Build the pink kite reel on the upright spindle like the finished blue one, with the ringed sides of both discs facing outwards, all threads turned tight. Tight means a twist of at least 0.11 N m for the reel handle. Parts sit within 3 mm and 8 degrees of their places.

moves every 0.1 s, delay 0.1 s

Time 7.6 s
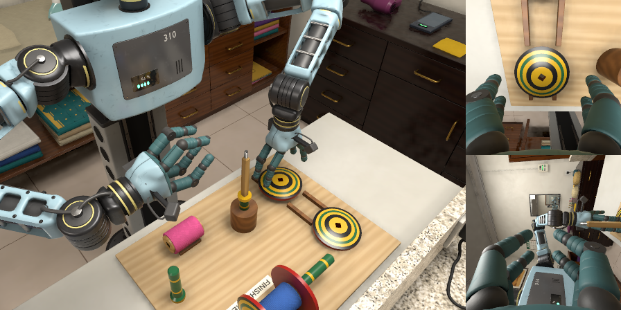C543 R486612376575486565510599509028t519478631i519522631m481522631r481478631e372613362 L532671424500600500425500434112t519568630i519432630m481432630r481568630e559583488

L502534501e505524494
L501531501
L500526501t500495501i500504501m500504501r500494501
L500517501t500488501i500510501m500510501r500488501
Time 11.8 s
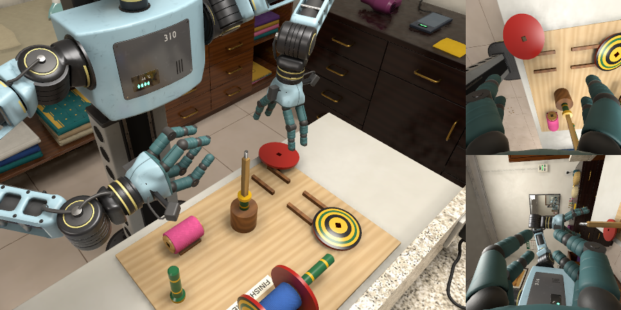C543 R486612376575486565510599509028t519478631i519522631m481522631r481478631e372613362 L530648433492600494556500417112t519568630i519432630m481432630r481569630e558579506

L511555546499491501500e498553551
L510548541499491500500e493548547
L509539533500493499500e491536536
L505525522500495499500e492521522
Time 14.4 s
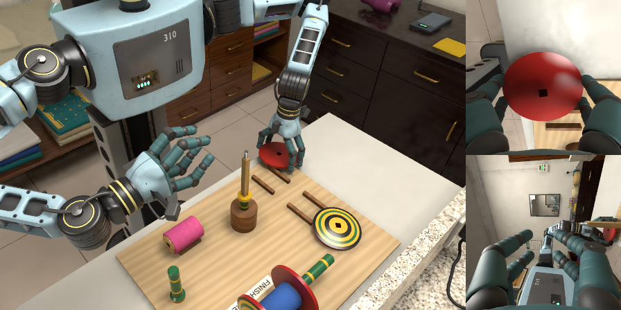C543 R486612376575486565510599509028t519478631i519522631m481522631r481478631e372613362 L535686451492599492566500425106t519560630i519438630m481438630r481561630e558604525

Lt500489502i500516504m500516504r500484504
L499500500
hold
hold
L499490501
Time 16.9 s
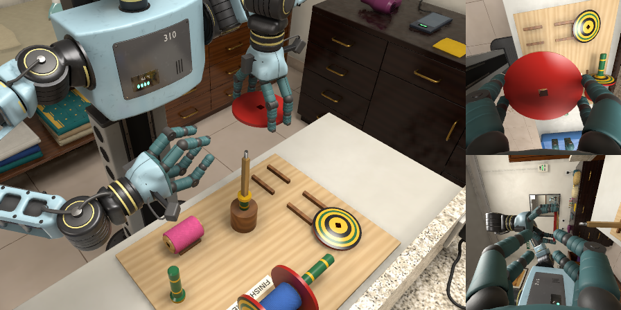C543 R486612376575486565510599509028t519478631i519522631m481522631r481478631e372613362 L514613407499600500553500415105t519560631i519439631m481439631r481561631e550569478

L479485460500503499500
L487491475
L494496488
hold
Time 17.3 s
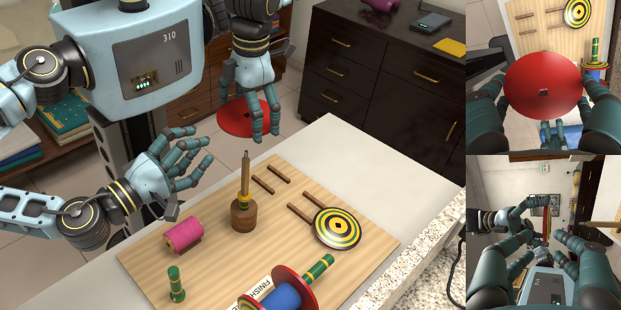C543 R486612376575486565510599509028t519478631i519522631m481522631r481478631e372613362 L508609395500600501551501414105t519560631i519439631m481439631r481561631e541567463

hold
hold
hold
R501498506497504505500
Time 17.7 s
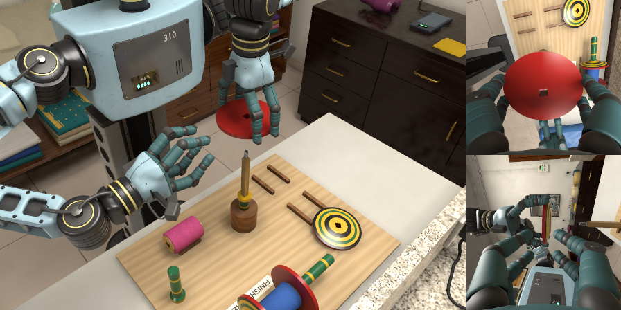C543 R486612376575486565510599509028t519478631i519522631m481522631r481478631e372613362 L508609394500600500551500414105t519560631i519439631m481439631r481561631e540567463

R504497513493508510500
R508495521489513516500
R511494526487516518500
R517494525489514515500
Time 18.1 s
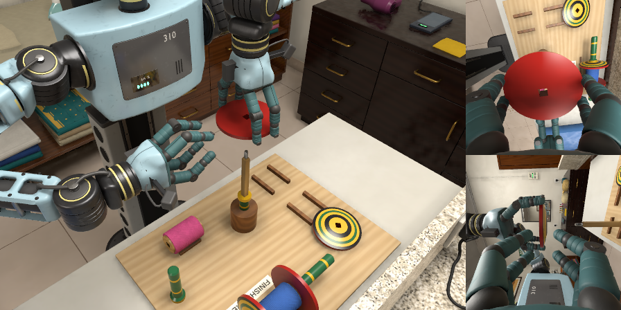C543 R488611380581500559499600501028t519478631i519522631m481522631r481478631e369610363 L508609394500600500551500414105t519560631i519439631m481439631r481561631e540567463

R523495523493509509500
R527496520496505504500
R527498517t500505500i500495500m500495500r500505500
R520498513
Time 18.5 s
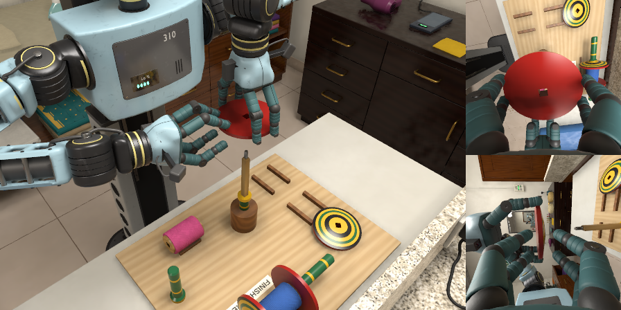C543 R495611386586514550488599493028t519478631i519522631m481522631r481478631e370608362 L508609394500600500551500414105t519560631i519439631m481439631r481561631e540567462

R513499510t500505500i500495500m500495500r500505500
R506499506500500500500t500505500i500495500m500495500r500505500
Rt500505500i500495500m500495500r500505500
Rt500505500i500495500m500495500r500505500
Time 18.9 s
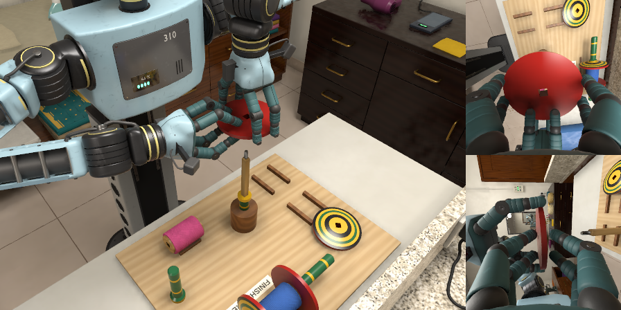C543 R499610389586514549488599493015t519485631i519516631m481516631r481484631e376608359 L508609394500600500551500414105t519560631i519439631m481439631r481561631e540567462

Rt500505500i500495500m500495500r500505500
Rt500501500i500495500m500495500r500505500 Lt499490503i501515503m501516503r501485503
Rt500504498i500494498m500494498r500506498
Rt500512494i500482491m500482491r500517491 Lt499495501i500507502m500508502r500493502
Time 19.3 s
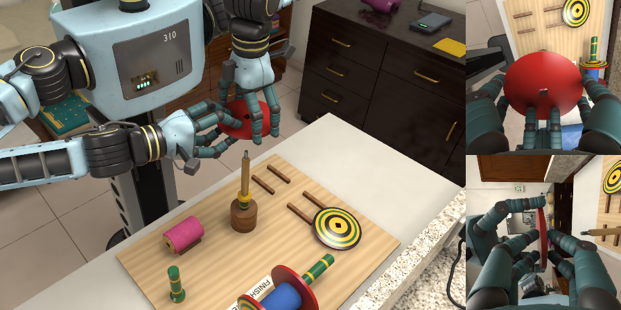C543 R499610389586514549488599493009t519487632i519513632m481513632r481487632e376608359 L508609394500600500551500414105t519560631i519439631m481439631r481561631e540567462

Rt500519490i500472484m500473484r500528484 Lt500500499i500499500m500499500r500501500
Rt500521489i500470481m500470481r500530481 Lt501502500i500498500m500498500r500502500
Ri500471482m500471482r500529482 Lt501504500i500496500m500496500r500504500
Rt500519490 Lt500504501i500496500m500496500r500504500
Lt500504500i500498500
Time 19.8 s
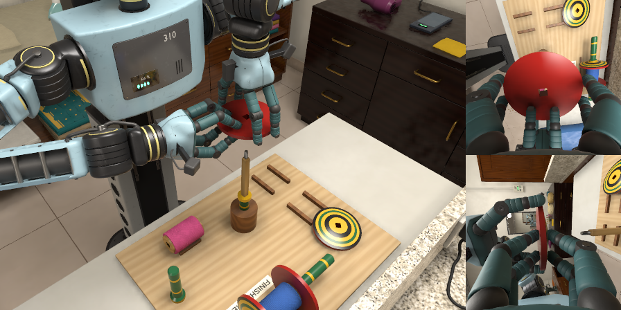C543 R499610389586514549488599493006t519489630i519511631m481511631r481489631e376608359 L508609394500600500551500414112t519564631i519435631m481435631r481565631e540567463

Lm500499500r500501500
Lt499501500r500499500
L503494504t499503499i500497499m500498499r500502499
L507484507
L519478514499501500500e505492515
L536478522499503500500r500502499
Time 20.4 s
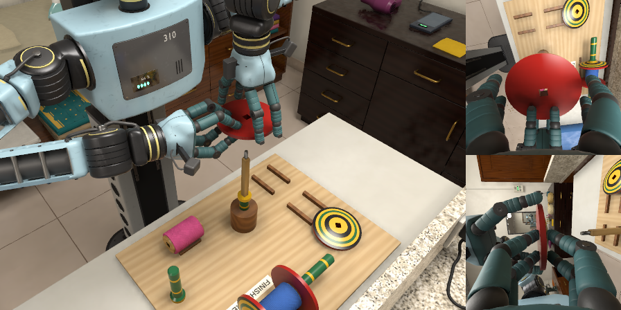C543 R499610389586514549488599493006t519489630i519511631m481511631r481489631e376608359 L509607394500600500551500414112t518569630i519432630m481432630r481567631e540566463

R500501502 L550483529500504499500i500499499r500501499
R501504502 L559489534500505500500
R501510501 L557492533500504500500
R500517501 L550494529500504500500
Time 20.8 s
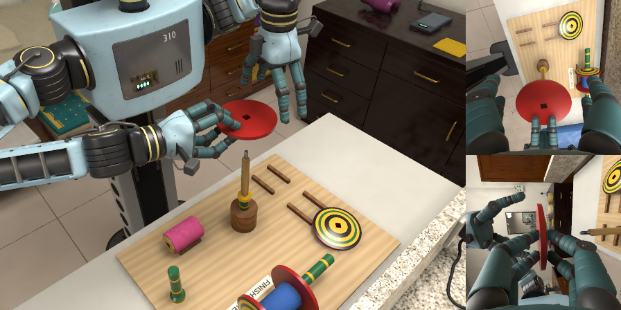C543 R499611389586514549488599493006t519489630i519511631m481511631r481489631e376609359 L522601402500600499548499412112t518569630i519431630m481431630r481569630e546566473

R500524502 L536496521500503499500
R499528502 L520498513
R499528502
R499525501500501500500
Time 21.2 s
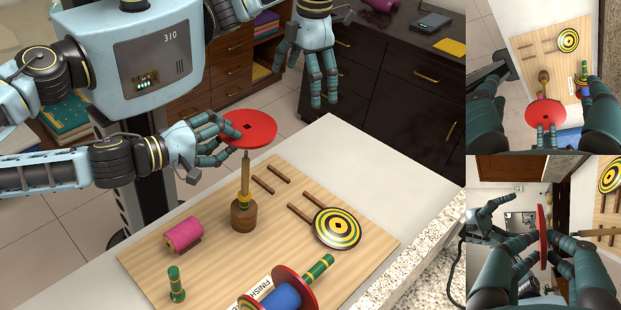C543 R500618389586514549488599493006t519489630i519511631m481511631r481489631e376611359 L535600410500600499544499410112t518569630i519431629m481431630r481569629e551568482

R500520501 L500499501
R500514501
R500508502
hold
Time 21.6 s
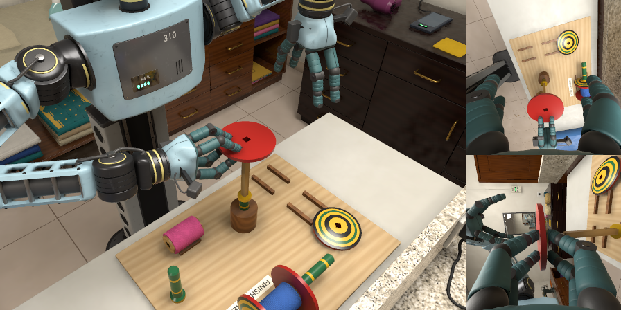C543 R500625389586514549488599493006t519489630i519511631m481511631r481489631e376614360 L536600410500600499544499410112t518569630i519431629m481431630r481569629e551568482

R499501501
hold
hold
hold
R500504502
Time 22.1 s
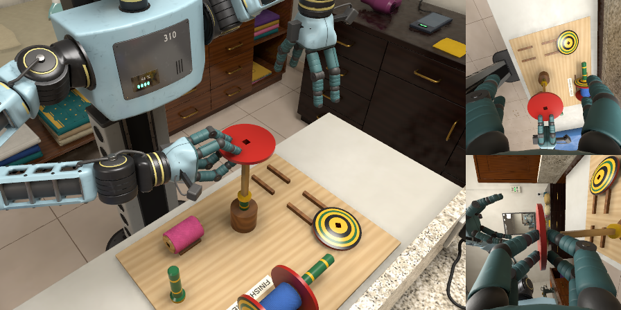C543 R500626389586514549488599493006t519489630i519511631m481511631r481489631e376615360 L536600410500600499544499410112t518569630i519431629m481431630r481569629e551568482

R500508503499500499500
R500512503
R500512502e502504500
R500513501e502504500
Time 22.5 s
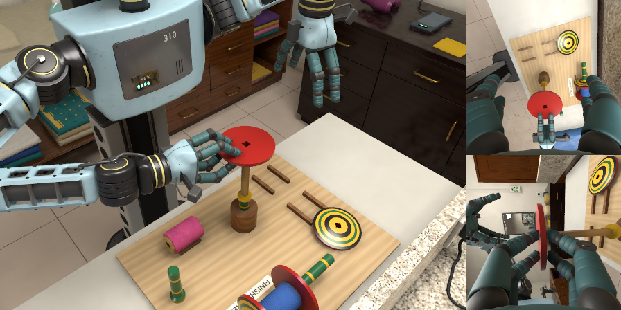C543 R500628390586514548488599493006t519489630i519511631m481511631r481489631e376616360 L536600410500600499544499410112t518569630i519431629m481431630r481569629e551568482

R500513501e502504500
R500513501e502505500
R500514501
R499516501
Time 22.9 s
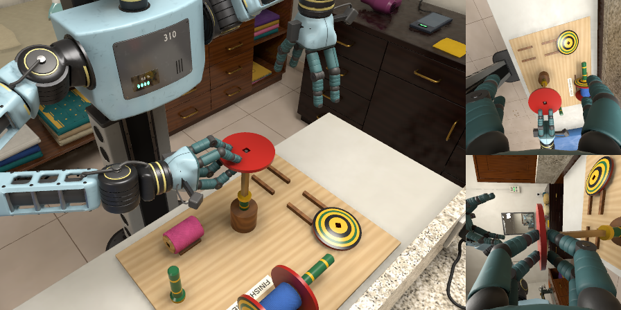C543 R500632390586514548489599493006t519489630i519511631m481511631r481489631e376617360 L536600410500600499544499410112t518569630i519431629m481431630r481569629e551568482

R499521501
R499530501
R500540501
R500547501
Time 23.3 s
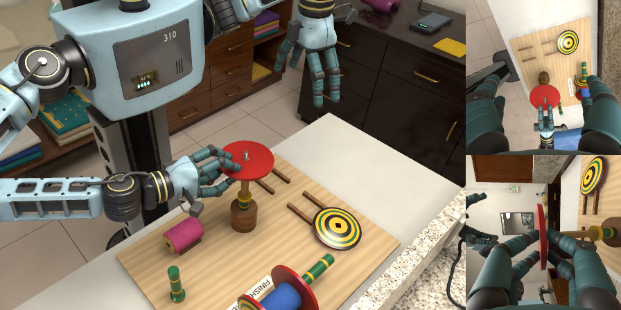C543 R500639390586514548489599493006t519489630i519511631m481511631r481489631e376620361 L536600410500600499544499410112t518569630i519431629m481431630r481569629e551568482

R500549502
R499544502
R499536502t500514493i500477487m500477487r500523487
R499526501t500505499i500492497m500492497r500508497
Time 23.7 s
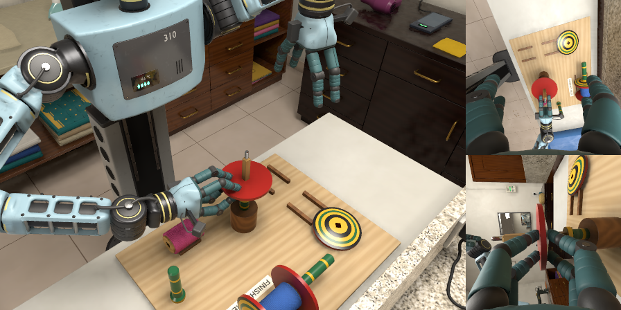C543 R500654390586513549489599493006t519489630i519511631m481511631r481489631e378628363 L536600410500600499544499410112t518569630i519431629m481431630r481569629e551568482

R499518501t500499500i500501500m500501500r500499500
R499510501t500497500i500503500m500503500r500497500
Rt500495500i500505500m500505500r500495500
Rt500492500i500508500m500508500r500492500
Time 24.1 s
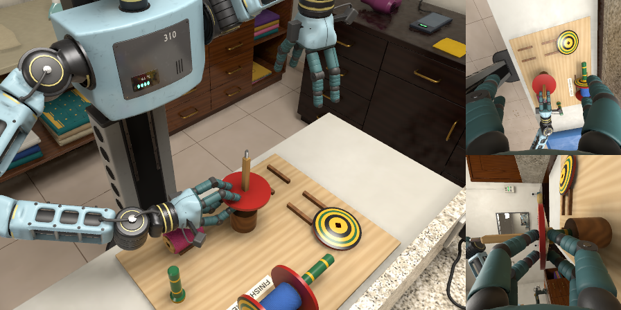C543 R500661390586513549489599493010t519487631i519513631m481513631r481487631e379632364 L536600410500600499544499410112t518569630i519431629m481431630r481569629e551568482

Rt500494500i500506500m500506500r500494500
hold
Ri500501500
R495498497t500492500i500508500m500508500r500492500
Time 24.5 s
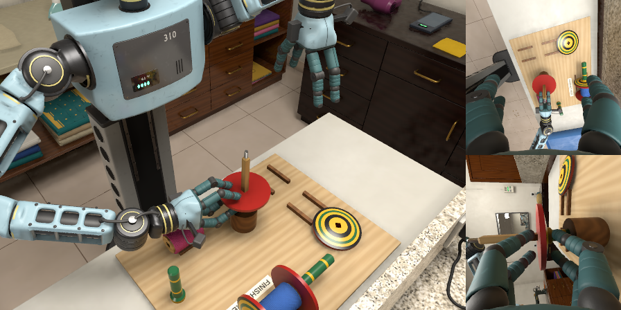C543 R500662390586514548489599493024t519480631i519520631m481520631r481480631e379632364 L536600410500600499544499410112t518569630i519431629m481431630r481569629e551568482

R486497489m500508500r500492500
R477495482501499503500t500489500i500511500m500511500r500489500
R471494478503497508500t500484500i500517500m500517500r500483500
R471490481506495517500t500486500
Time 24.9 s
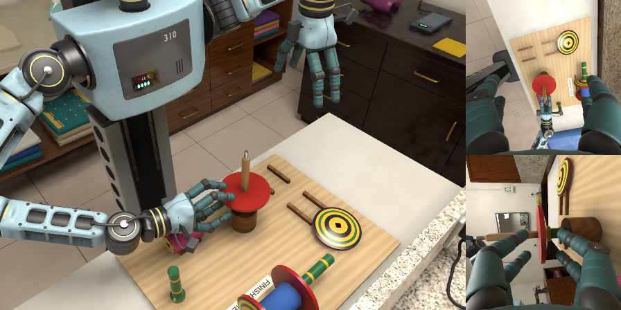C543 R495661386586515549487599493043t519470631i519529631m481529631r481471631e376630365 L536600410500600499544499410112t518569630i519431629m481431630r481569629e551568482

R475488486510491528500
R480486492513490539500
R483486494515489546500
R483488495514493549500
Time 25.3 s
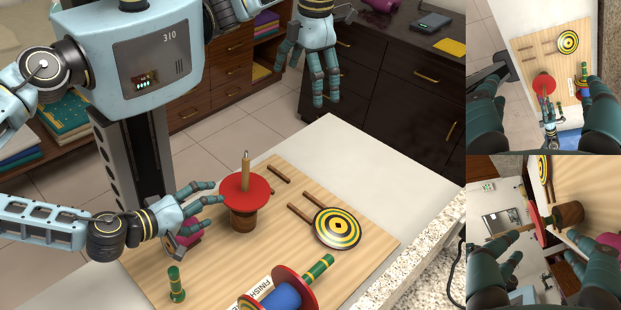C543 R487658381574533559458591501067t519458631i519541631m481541631r481459631e373620362 L536600410500600499544499410112t518569630i519431629m481431630r481569629e551568482

R483491496511498551500e525480484
R483494498507507550500
R485498499501515549500
R487503501494523545500
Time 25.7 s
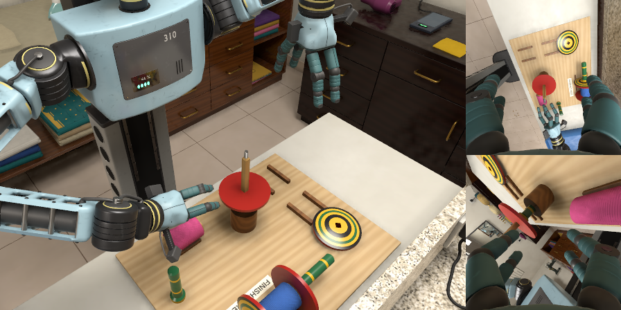C543 R481656380548559565417555510068t519458631i519542631m481541631r481459631e380614358 L536600410500600499544499410112t518569630i519431629m481431630r481569629e551568482

R489507503487529540500
R490510504482533536500
R492511505479535533500
R493512505478536531500
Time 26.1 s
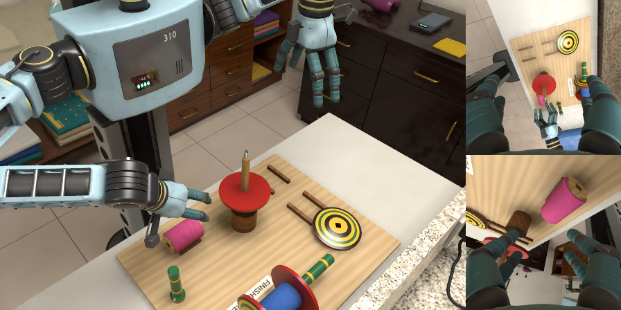C543 R477659380532585543407518533068t519458631i519542631m481541631r481459631e383608356 L536600410500600499544499410112t518569630i519431629m481431630r481569629e551568482

R494512504477536530500
R495511504478533528500
R495510503481529524500e549488492 Le500501499
R496507502486522518500
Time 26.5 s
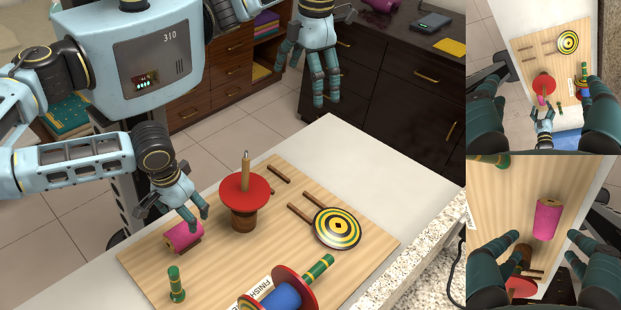C543 R475663381511599511423502564068t519458631i519542631m481541631r481459631e393604353 L536600410500600499544499410112t518569630i519431629m481431630r481569629e551568482

R497504502
R498501501496506505500
hold
R499500501
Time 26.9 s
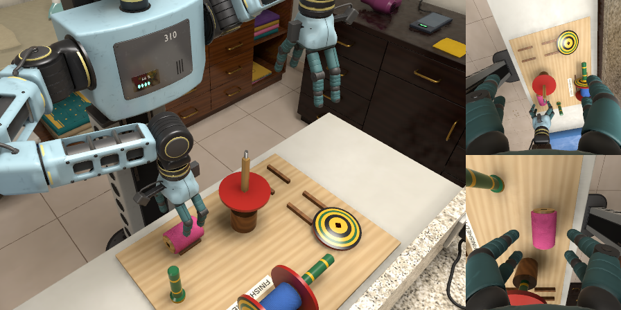C543 R474665381500600500434500575068t519458631i519542631m481541631r481459631e403602352 L536600410500600499544499410112t518569630i519431629m481431630r481569629e551568482

hold
R500502501
R499511502
R499522502
R499532502499500500500
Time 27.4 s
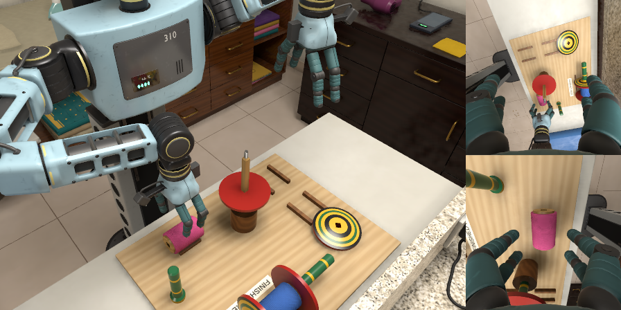C543 R474666381500600500434500575068t519458631i519542631m481541631r481459631e403602352 L536600410500600499544499410112t518569630i519431629m481431630r481569629e551568482

R499537501
R499534501
R499528501500500500500t500506500i500495500m500494500r500506500
R499519502t500512500i500489500m500488500r500512500
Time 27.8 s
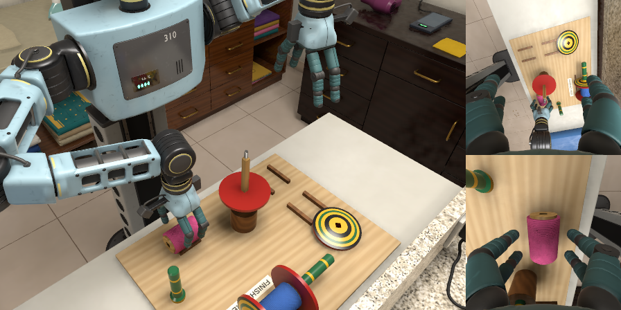C543 R474676381499600500434500575068t519458631i519542631m481541631r481459631e405607352 L536600410500600499544499410112t518569630i519431629m481431630r481569629e551568482

R499511501t500512500i500488500m500488500r500512500
R499505501t500503500i500495499m500495499r500505499
Rt500509498i500486497m500486497r500514497
Rt500517496i500474493m500474493r500526493
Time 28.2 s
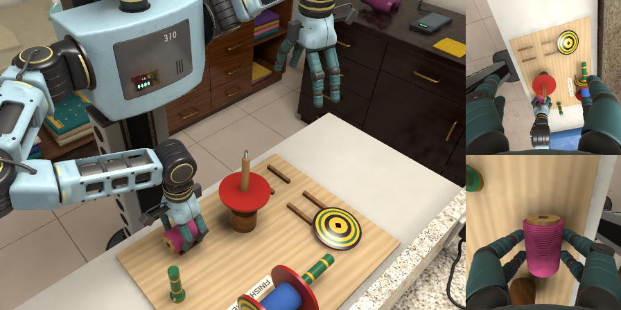C543 R474681381499600500434500575051t519467631i519533631m481533631r481467631e405609352 L536600410500600499544499410112t518569630i519431629m481431630r481569629e551568482

Rt500522494i500469490m500468490r500533489
hold
hold
R499489501 L505508497500508501500t500499500i500501500m500501500r500499500
R499476501500500499500 L510518493501518501500
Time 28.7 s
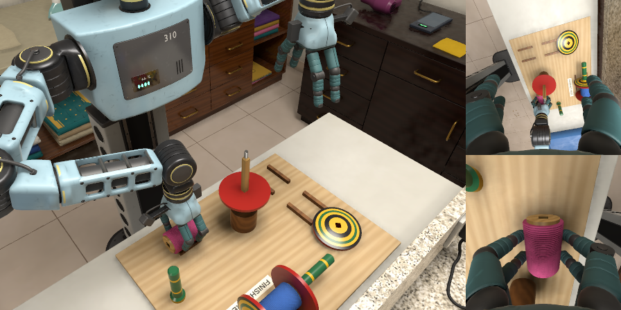C543 R474681381499600500434500575047t519468630i519532631m481532631r481468631e405609352 L536600410500600499544499410112t518569630i519431629m481431630r481569629e551568482

R501462501503500497500 L517530488501529502500
R502454501507500493500 L522538484501536503500
R503446501514499485500 L525542482501540504500e506523486
R505439501521499477500 L526544481501542504500
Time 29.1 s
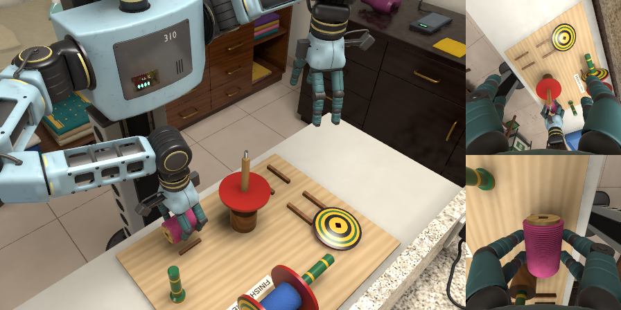C543 R474670381504600504434499575047t519469630i519532631m481532631r481468631e402606352 L542609406497600501514501401112t518568630i519432629m481432630r481568630e553573479

R506434502527499470500 L526546481500543503500
R507432502530499467500e442496517 L525549481500543503500e501518488
R508432502531499465500 L526554480500542503500e500528478
R509432502531499464500 L527559480500540503500
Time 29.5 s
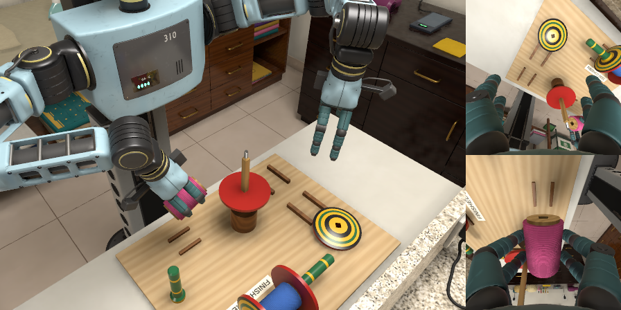C543 R477649382533589532432498574047t519469630i519532631m481532631r481468631e385604355 L550624400493600504467502406112t518568630i519432629m481432630r481568630e554581474

R512433503531499464500 L525561481500535502500
R517436503531499465500 L521560483500529502500
R524442507530499466500 L517558486500522501500
R533451510529499467500 L515557489500516500500
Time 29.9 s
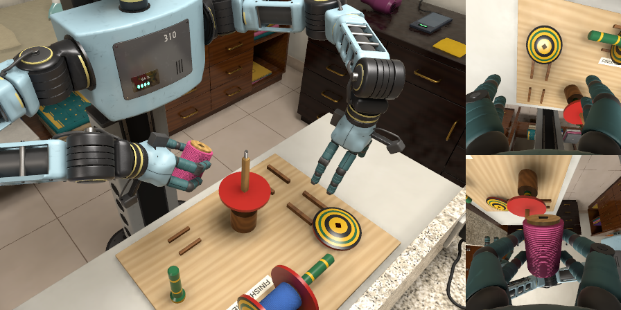C543 R481628384559555559430499572047t519469630i519532631m481532631r481468631e373604360 L558643393492599508434501425112t518568630i519432629m481432630r481568630e554591466

R542465514526500471500 L512556490499511500500
R549478516522500476500e536521485 L510555491
R551489517518500481500e543524485 L508550492499503500500
R548497517514501485500 L506543494
